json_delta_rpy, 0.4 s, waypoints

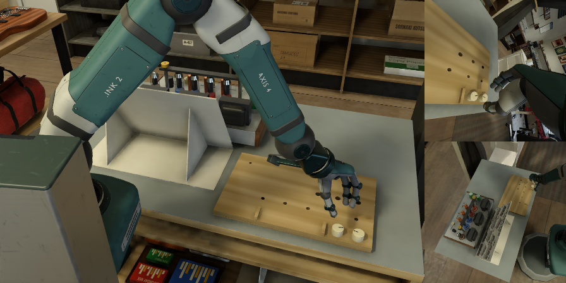R 252 -515 106, -24 -23 -94, 70 -71 0, 36, tips 15 21 124, 23 72 125, 7 72 125. Base. Camera -436 -345 767, 80 13 -59, 14 -99 -3

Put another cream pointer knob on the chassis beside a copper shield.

{"arm": {"position": {"x": -0.4, "y": -1.2, "z": -69.7}, "rotation": {"roll": 0.1, "pitch": 0.1, "yaw": -0.1}, "thumb": {"thumb_x": -0.5, "thumb_y": 0.8, "thumb_z": 0.5}, "index": {"index_x": 0.0, "index_y": 0.1, "index_z": 0.0}, "middle": {"middle_x": 0.2, "middle_y": 0.0, "middle_z": -0.1}}, "base": {"forward": 0.3, "left": 0.0, "turn_left": 0.0}}
